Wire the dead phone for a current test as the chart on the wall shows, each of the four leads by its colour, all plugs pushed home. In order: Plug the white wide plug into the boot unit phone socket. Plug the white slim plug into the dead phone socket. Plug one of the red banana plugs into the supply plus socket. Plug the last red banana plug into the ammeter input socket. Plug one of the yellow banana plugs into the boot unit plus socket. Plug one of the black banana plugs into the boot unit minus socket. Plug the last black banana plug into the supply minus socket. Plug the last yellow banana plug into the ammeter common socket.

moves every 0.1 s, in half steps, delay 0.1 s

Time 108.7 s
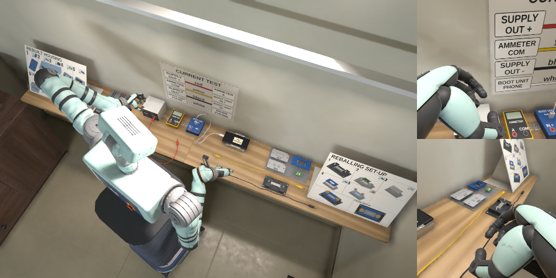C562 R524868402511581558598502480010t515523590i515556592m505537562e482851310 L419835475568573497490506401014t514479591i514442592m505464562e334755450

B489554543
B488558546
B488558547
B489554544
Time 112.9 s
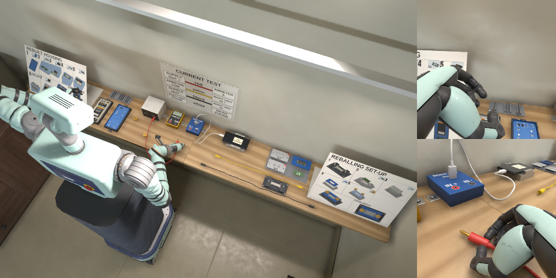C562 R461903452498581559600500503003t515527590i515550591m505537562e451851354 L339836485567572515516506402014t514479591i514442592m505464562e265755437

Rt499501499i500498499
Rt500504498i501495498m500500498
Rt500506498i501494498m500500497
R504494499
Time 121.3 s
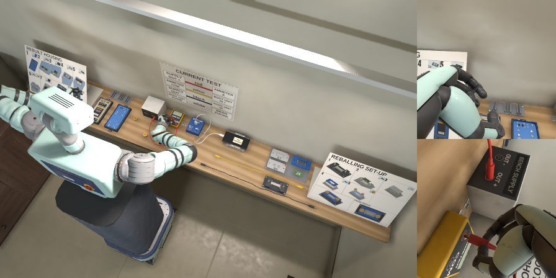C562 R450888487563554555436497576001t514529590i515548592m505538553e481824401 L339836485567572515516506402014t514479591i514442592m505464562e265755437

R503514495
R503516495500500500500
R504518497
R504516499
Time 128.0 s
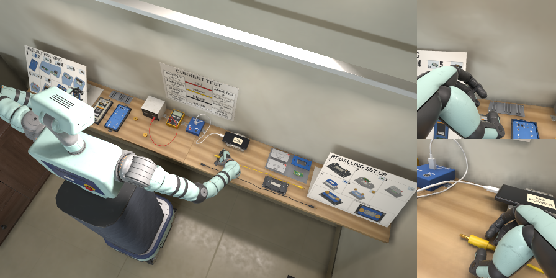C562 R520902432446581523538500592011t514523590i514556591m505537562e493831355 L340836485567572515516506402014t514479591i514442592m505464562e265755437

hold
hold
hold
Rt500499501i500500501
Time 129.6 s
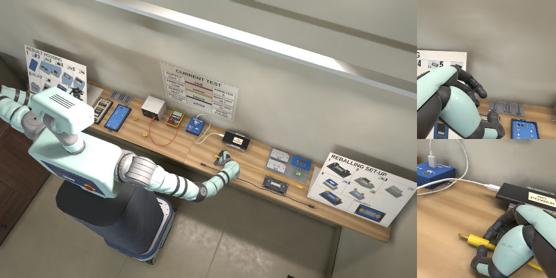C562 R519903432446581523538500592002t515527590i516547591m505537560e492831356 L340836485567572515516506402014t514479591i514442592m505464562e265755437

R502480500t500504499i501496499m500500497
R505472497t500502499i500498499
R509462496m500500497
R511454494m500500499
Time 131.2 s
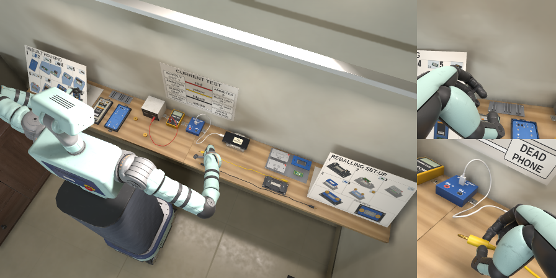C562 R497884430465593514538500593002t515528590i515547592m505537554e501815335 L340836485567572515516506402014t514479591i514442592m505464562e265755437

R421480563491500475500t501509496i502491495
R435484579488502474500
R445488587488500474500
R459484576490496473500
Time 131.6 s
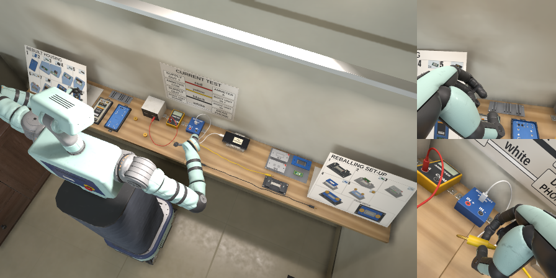C562 R479880447486599506538500593002t514528590i518546592m505537553e490833350 L340836485567572515516506402014t514479591i514442592m505464562e265755437

R471476549490490471500
R482468530492484471500t501508496i499493496
R488458523494482471500t502505498i499496498
R490452522493482469500t501504498
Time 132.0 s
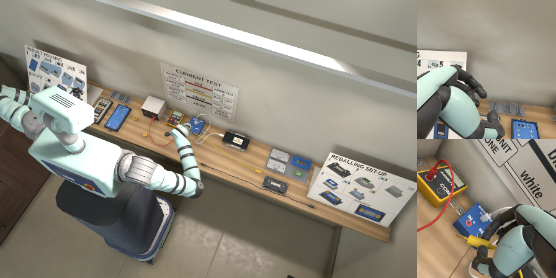C562 R476875456506600499529499596002t514528590i516546592m505537553e488835361 L340836485567572515516505402014t514479591i514442592m505464562e265755437

R493450524493484469500
R495456526495484468500
R499460527495484468500i500496498
R501470524497484468500
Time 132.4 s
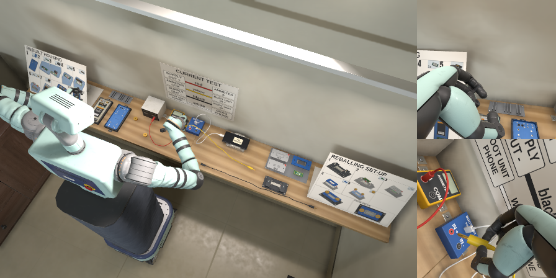C562 R475864462533594498515497599002t515527590i516547592m505537553e489833373 L340836485567572515516506402014t514479591i514442592m505464562e265755437

R503480524498484470500
R504492522500484469500
R506508521502482469500
R506522519502482469500
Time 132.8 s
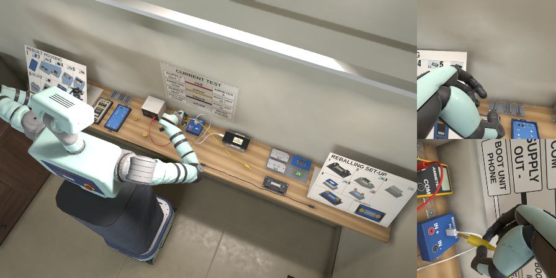C562 R476862467553585502503496600002t515527590i515547592m505537553e489831378 L340836485567572515516506402014t514479591i514442592m505464562e265755437

R506534519504484469500t501505498e503492516
R508544519506484468500t501506497i501495497
R508556517506484468500t501507497i501494497
R507558513504486473500t501508496i502493496
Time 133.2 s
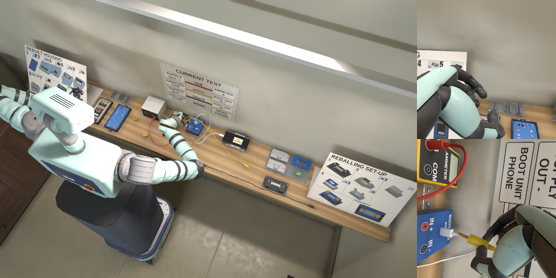C562 R479871473571569512489494599002t515527590i515547592m505537553e489829382 L340836485567572515516506402014t514479591i514442592m505464562e265755437

R506552509505488476500t501509496i502492495
R503544505505490483500i502491495
R503534504504494491500t501509496
R502520502t501508497i499492496
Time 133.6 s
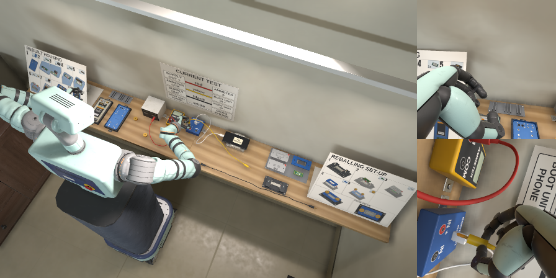C562 R480882476581556520480494598002t515528590i519547592m505537553e485832384 L340836485567572515516506402014t514479591i514442592m505464562e265755437

R500508500t501505498i497495497
Ri497496498
hold
hold
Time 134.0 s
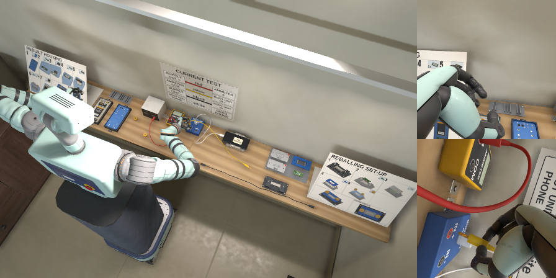C562 R480884476581555521480493598002t515527591i515547592m505537553e484832385 L340836485567572515516506402014t514479591i514442592m505464562e265755437

Ri501496498
hold
R503496495
hold
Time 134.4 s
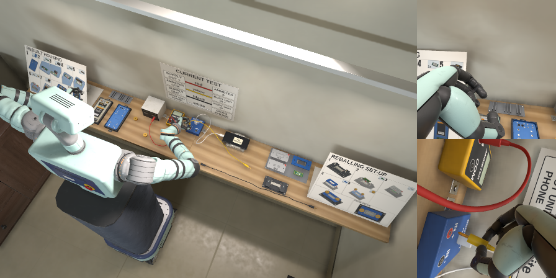C562 R480884476581555521480493598002t515527591i516547592m505537553e484832385 L340836485567572515516506402014t514479591i514442592m505464562e265755437

hold
hold
hold
R499506496498500490500e494500509
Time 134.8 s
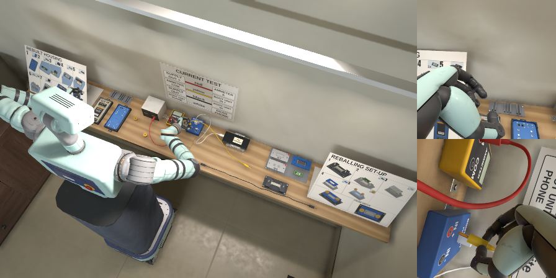C562 R480884476581555521480493598002t515527590i516547592m505537553e484832385 L340836485567572515516506402014t514479591i514442592m505464562e265755437

R497512496496500480500
R498510498497500486500
R500510498
R502508498
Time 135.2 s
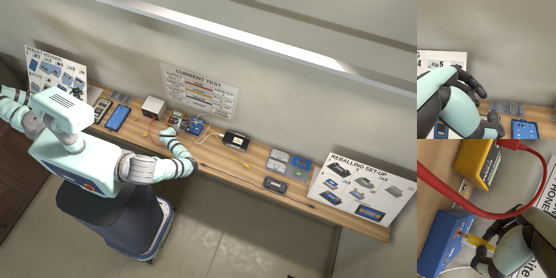C562 R480887476585548520479497598002t515527590i516547592m505537553e482833387 L340836485567572515516506402014t514479591i514442592m505464562e265755437

R501506496
hold
Ri501495497
Rt501506498i501494497
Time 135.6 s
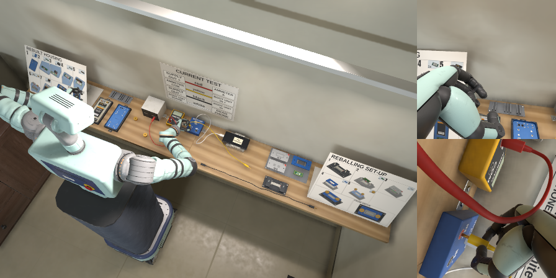C562 R480888476585548520479497598002t515527590i516547592m505537553e481833387 L340836485567572515516506402014t514479591i514442592m505464562e265755437

Rt501507497i501494496
Rt501509496i501491495
Rt502516491i503486490m500500501
Rt503522486i505481485
hold
R504500497i505480485m500500499
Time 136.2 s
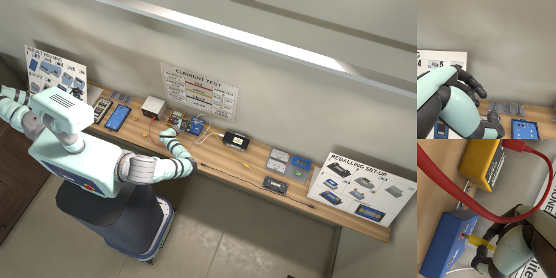C562 R480888476585548520479497598001t515528590i516547591m505537553e481833387 L340836485567572515516506402014t514479591i514442592m505464562e265755437

R504506497
R501510496
R501512496
R502512498
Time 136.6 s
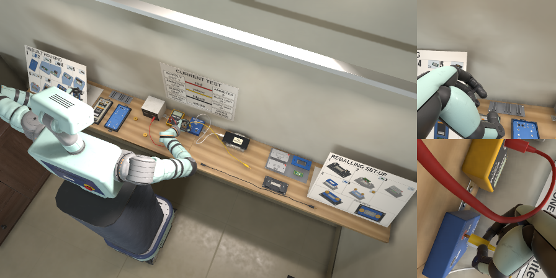C562 R480889475585548520479497598001t515529590i515547592m505537553e481834387 L339836485567572515516506402014t514479591i514442592m505464562e265755437

R501514496
R503516495500500500500
R503518495
R504516497
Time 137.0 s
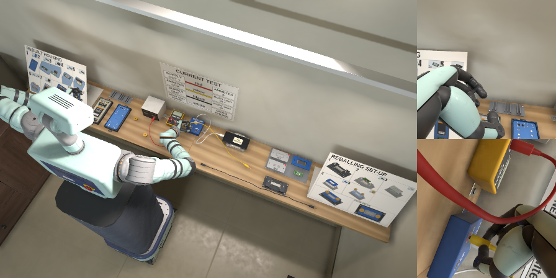C562 R480891475586548520479497598000t514529590i515547592m505537553e480834387 L339836485567572515516506402014t514479591i514442592m505464562e265755437

hold
hold
hold
R502502498t504516491i504483489
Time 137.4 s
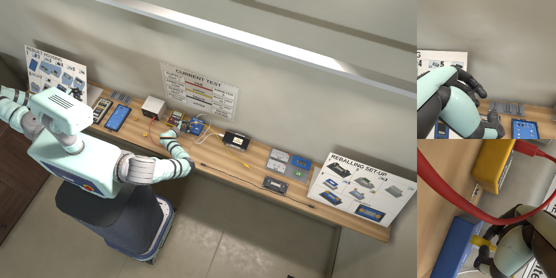C562 R480892475586548520479496598000t513529590i515547592m505537553e479834387 L339836485567572515516506402014t514479591i514442592m505464562e265755437

R502496498500500500500t501506498i501494497
R502494498t500499500i500501500
hold
R499496496t500498499i500502500
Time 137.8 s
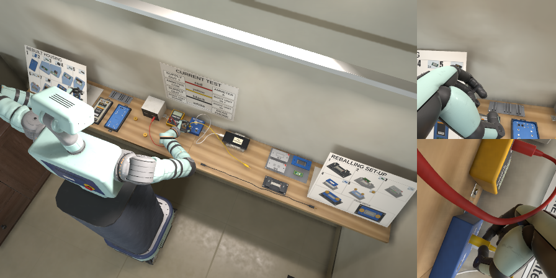C562 R480891475585548520479496598001t513528590i515548592m505537553e480835387 L340836485567572515516505402014t514479591i514442592m505464562e265755437

R497494496t500498499i500502499
R489490496t499494500i499507499m500500502
R480484492500500502500t500492502i499510499m500500505
R471478477497504515500t501495501i499508500
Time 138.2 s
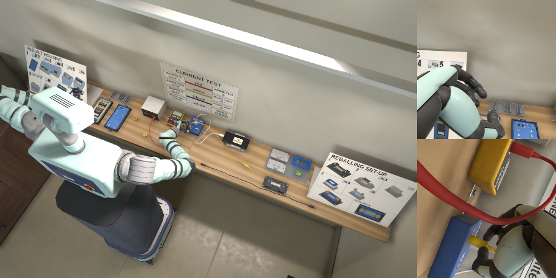C562 R478890475585548520479496598008t513524590i515553592m505537553e479835386 L340836485567572515516506402014t514479591i514442592m505464562e265755437

R464474465494508528500i499504500m500500505e510504471
R467472450494512532500m500500505e515506462
R475474438494512532500
R485476430495512534500m500499503
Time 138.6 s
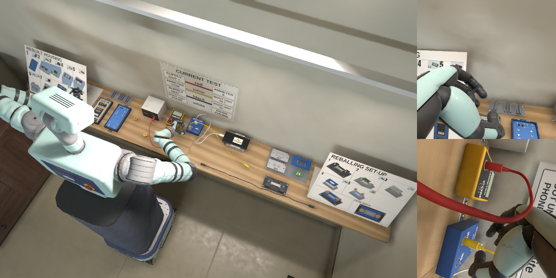C562 R471886468577563514485497599015t514521591i514559592m505537559e481836380 L340836485567572515516505402014t514479591i514442592m505464562e265755437

R494476422497512533500i500499500
R503478418497512533500m500500501
R511480416497512533500e533482422
R517482415499512535500e539468420
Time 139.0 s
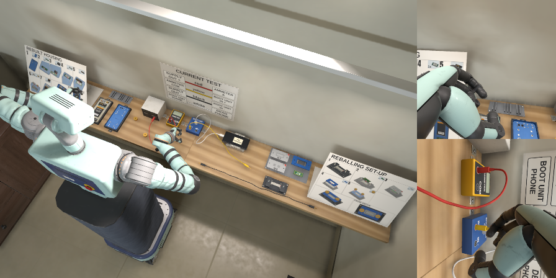C562 R468882451559581506494497600014t514521590i514558592m505536562e486837364 L340836485567572515516506402014t514479591i514442592m505464562e265755437

R526484417499512535500
R535486421499512535500
R539486424501512533500
R545488429501512535500
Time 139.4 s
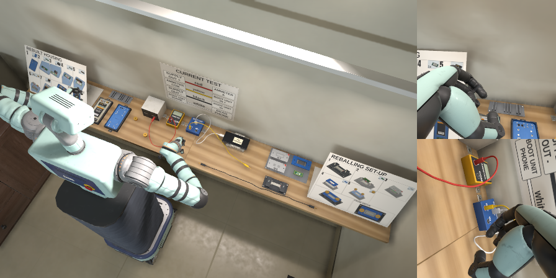C562 R473879433536593501503498600014t514521590i514558592m505537562e495827346 L340836485567572515516506402014t514479591i514442592m505464562e265755437

R548490437501512535500
R554494446503512534500
R556496454503512534500
R558496463503512534500
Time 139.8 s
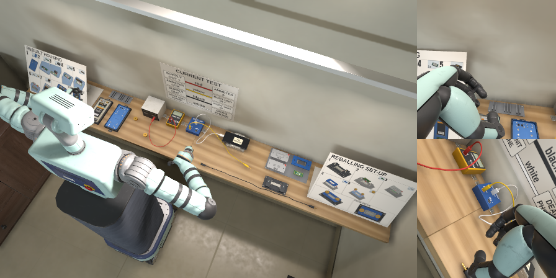C562 R483877419510600501513498599014t514521590i514558592m505537562e503809331 L340836485567572515516506402014t514479591i514442592m505464562e265755437

R559498471505510534500
R557502478507510533500
R554504487507512533500
R550504494507510531500
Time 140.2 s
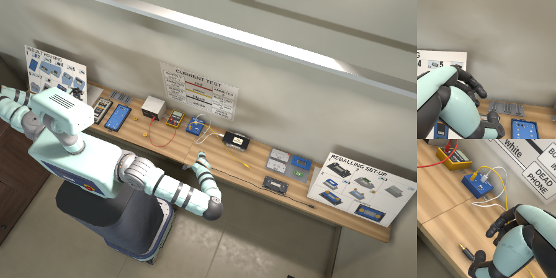C562 R494877412484599504521499598014t514521590i514558592m505537562e508793328 L340836485567572515516506402014t514479591i514442592m505464562e265755437

R543506499508510529500
R544508505510512527500e525458572
R544510507510514529500e518480566
R534514507508512531500
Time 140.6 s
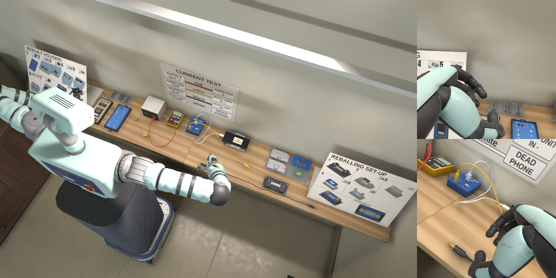C562 R505879412463592513530499595014t514521590i514558592m505537562e514782341 L340836485567572515516506402014t514479591i514442592m505464562e265755437

R522522510508510529500
R510518508506506521500
R500506502
hold
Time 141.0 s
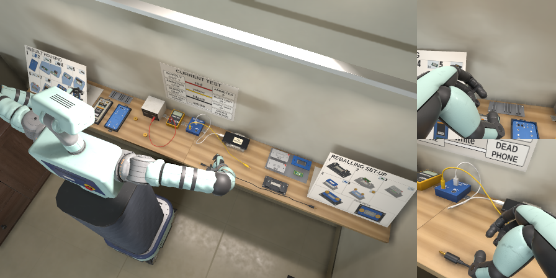C562 R510883415446581522537500593014t514521590i514558592m505537562e515785350 L340836485567573515516506402014t514479591i514442592m505464562e265755437

R498498498
hold
hold
hold
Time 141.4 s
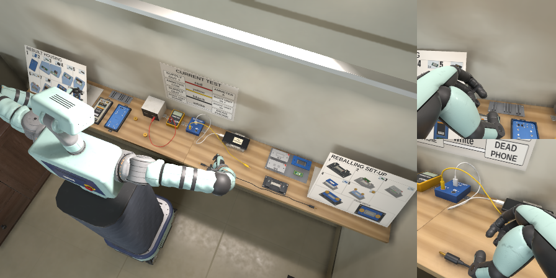C562 R510883415446581522537500593014t514521590i514558592m505537562e515786350 L340836485567572515516506402014t514479591i514442592m505464562e265755437

hold
R498496500
hold
R498498500
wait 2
R478520504500502500500t500501500
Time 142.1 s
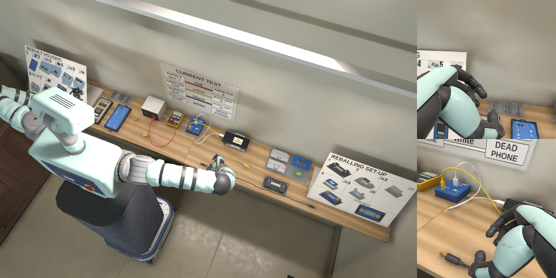C562 R510883415446581522537500593014t514521590i514558592m505537562e515786350 L340836485567572515516506402014t514479591i514442592m505464562e265755437

R461546510t501503499i501497499
R462552512500502500500t500502500i500499500
R469550510t500503499i500497499
R479542506500502500500t500500501i500500501
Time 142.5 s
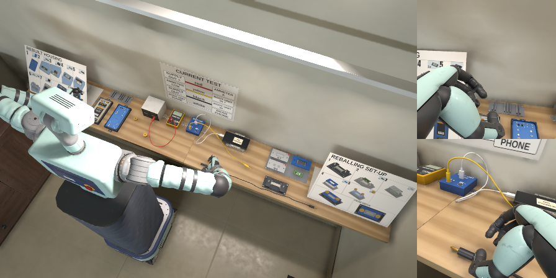C562 R502894418446581522538500592011t514523590i514556591m505537562e513797351 L340836485567572515516506402014t514479591i514442592m505464562e265755437

R486534503
R490526502i500501500
R492520502
R494514501
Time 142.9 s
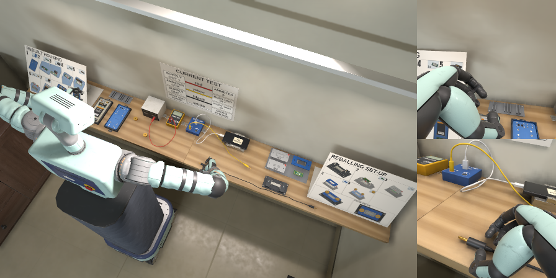C562 R499901419446581523539500592011t514523591i515556591m505537562e511803353 L340836485567572515516506402014t514479591i514442592m505464562e265755437

R498510498
R498506498
hold
R498500500502502500500
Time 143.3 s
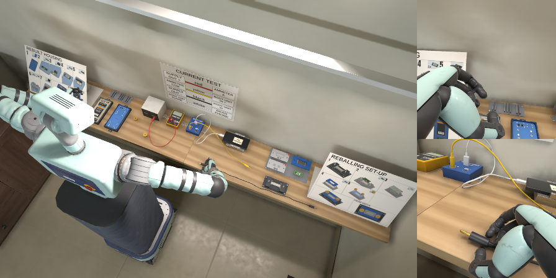C562 R499903419446581523539500592011t515523590i515556591m505537562e511805353 L340836485567572515516506402014t514479591i514442592m505464562e265755437

hold
R500500500500500500500
Rt499499500
hold
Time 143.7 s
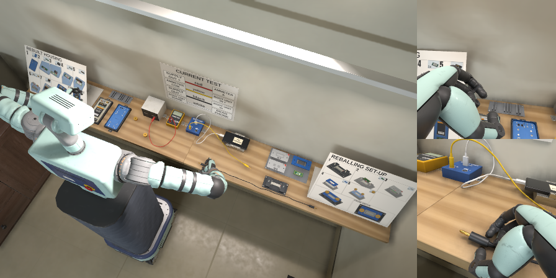C562 R499903419446581523540500592011t515523590i515556591m505537562e510805353 L340836485567572515516506402014t514479591i514442592m505464562e265755437

Ri500500501
hold
Rt499499501
hold
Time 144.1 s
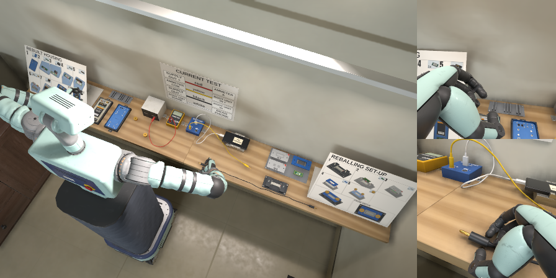C562 R499903419446581524540500592011t515522590i515556591m505537562e510805353 L340836485567572515516506402014t514479591i514442592m505464562e265755437

Ri499501501
hold
Rt498500501
hold
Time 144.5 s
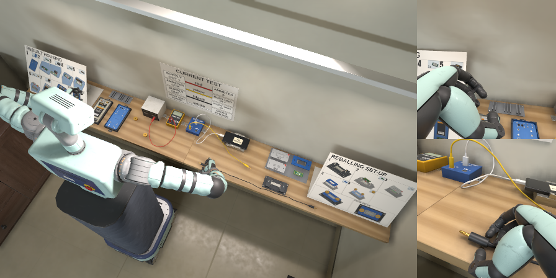C562 R499903419446581524540500592011t515522590i514556591m505537562e510805353 L340836485567572515516506402014t514479591i514442592m505464562e265755437

hold
hold
hold
Rt500505500i501495500
hold
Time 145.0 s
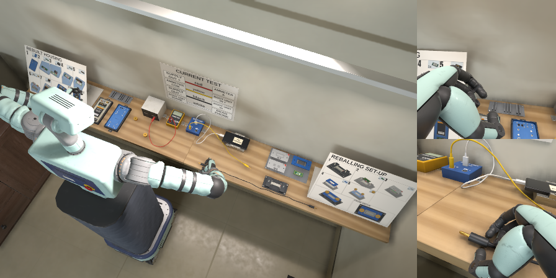C562 R499903419446581524540500592011t515523591i514556592m505537562e510805353 L340836485567572515516506402014t514479591i514442592m505464562e265755437

hold
Ri500495500
Ri500495500
Ri500495500
